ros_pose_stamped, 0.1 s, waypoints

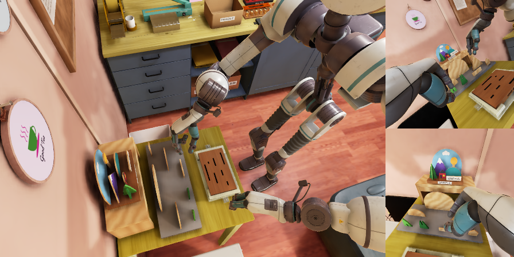R 653 48 169, 14 48 -86, 95 -30 -1, 7, tips 21 39 153, 24 77 155, 8 54 93. L 556 318 146, 35 -32 -88, -77 44 -46, 13, tips 21 -41 153, 30 -74 155, 6 -75 154. Base. Camera 818 464 1039, -23 -48 -85, -91 41 1
right_pose: {position: {x: 0.6529, y: 0.0483, z: 0.1687}, orientation: {x: -0.779, y: -0.570, z: -0.207, w: 0.159}}
right_gripper: {position: 0.0068}
right_thumb: {thumb_x: 0.0215, thumb_y: 0.0386, thumb_z: 0.1533}
right_index: {index_x: 0.0236, index_y: 0.0773, index_z: 0.1547}
right_middle: {middle_x: 0.0085, middle_y: 0.0542, middle_z: 0.0933}
left_pose: {position: {x: 0.5561, y: 0.3178, z: 0.1463}, orientation: {x: -0.475, y: 0.846, z: -0.229, w: 0.077}}
left_gripper: {position: 0.0127}
left_thumb: {thumb_x: 0.0213, thumb_y: -0.0414, thumb_z: 0.1531}
left_index: {index_x: 0.0297, index_y: -0.0742, index_z: 0.1547}
left_middle: {middle_x: 0.0060, middle_y: -0.0747, middle_z: 0.1542}
base: {forward: 0.0000, left: 0.0000, turn_left: 0.000}

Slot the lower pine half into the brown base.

right_pose: {position: {x: 0.6743, y: 0.1226, z: 0.1293}, orientation: {x: -0.799, y: -0.539, z: -0.220, w: 0.151}}
right_thumb: {thumb_x: 0.0216, thumb_y: 0.0385, thumb_z: 0.1533}
right_index: {index_x: 0.0236, index_y: 0.0776, index_z: 0.1547}
right_middle: {middle_x: 0.0084, middle_y: 0.0542, middle_z: 0.0930}
left_pose: {position: {x: 0.5563, y: 0.3181, z: 0.1463}, orientation: {x: -0.477, y: 0.845, z: -0.228, w: 0.081}}
left_gripper: {position: 0.0130}
left_thumb: {thumb_x: 0.0214, thumb_y: -0.0411, thumb_z: 0.1532}
left_index: {index_x: 0.0296, index_y: -0.0744, index_z: 0.1547}
left_middle: {middle_x: 0.0060, middle_y: -0.0741, middle_z: 0.1543}
base: {forward: 0.0002, left: 0.0008, turn_left: 0.000}
